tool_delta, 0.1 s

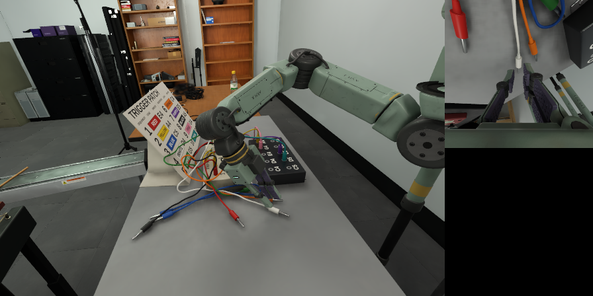R 99 389 413, 51 86 -7, 55 -27 79, 17. Base. Camera 447, -3 49 87, 100 6 0

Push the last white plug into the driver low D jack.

R504500506500500500500 B500500500
